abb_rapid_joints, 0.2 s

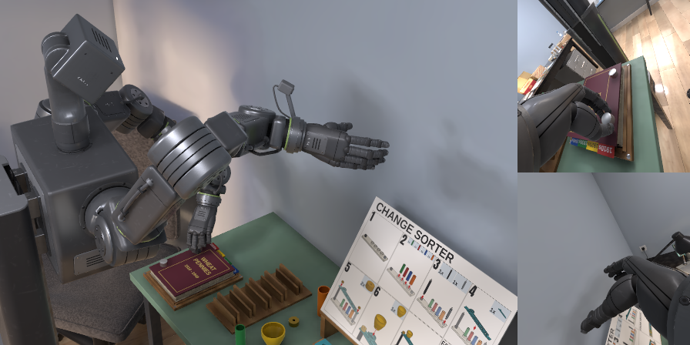R joints -6 142 24 134 -126 76 12, 508 -283 1395, 96 9 -27, 11 -99 5, 81, tips 13 -10 103, 18 89 104, 3 90 105, -11 90 102, -24 88 86. L joints 65 43 -116 64 -52 65 45, 399 284 786, 0 0 -100, 75 66 0, 14, tips 11 -26 104, 20 -53 105, 5 -52 104, -8 -34 54, -18 -33 49. Torso joints 828. Base. Camera -261 -1368 2208, 38 74 -56, 89 -46 -2
T_ROB_R: MoveAbsJ [-6.3,141.8,24.4,133.7,-126.5,76.0,11.8], vmax, fine, tool0;
T_ROB_R: g_MoveTo 80.6;
T_ROB_R: Set_thumb [12.5,-10.4,103.3];
T_ROB_R: Set_index [17.8,89.0,104.3];
T_ROB_R: Set_middle [3.3,89.6,105.3];
T_ROB_R: Set_ring [-10.6,89.9,102.2];
T_ROB_R: Set_little [-23.6,87.8,85.8];
T_ROB_L: MoveAbsJ [65.2,42.7,-116.2,64.2,-52.0,65.2,44.5], vmax, fine, tool0;
T_ROB_L: g_MoveTo 13.8;
T_ROB_L: Set_thumb [11.0,-25.9,104.0];
T_ROB_L: Set_index [19.9,-52.5,105.0];
T_ROB_L: Set_middle [5.3,-52.1,104.5];
T_ROB_L: Set_ring [-8.1,-33.8,54.0];
T_ROB_L: Set_little [-18.3,-33.0,48.9];
Set_torso [828.4];
Set_base [0.0,0.0,0.0];

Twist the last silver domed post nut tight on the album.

T_ROB_R: MoveAbsJ [-6.3,141.7,24.3,133.6,-126.6,76.0,11.8], vmax, fine, tool0;
T_ROB_L: MoveAbsJ [66.2,39.0,-117.9,62.7,-57.0,70.2,36.9], vmax, fine, tool0;
T_ROB_L: g_MoveTo 0.5;
T_ROB_L: Set_thumb [14.1,-41.7,98.5];
T_ROB_L: Set_index [18.9,-44.1,102.0];
T_ROB_L: Set_middle [4.8,-45.6,101.4];
T_ROB_L: Set_ring [-8.1,-34.2,51.5];
T_ROB_L: Set_little [-18.1,-33.0,47.6];
Set_base [-0.1,0.1,0.0];
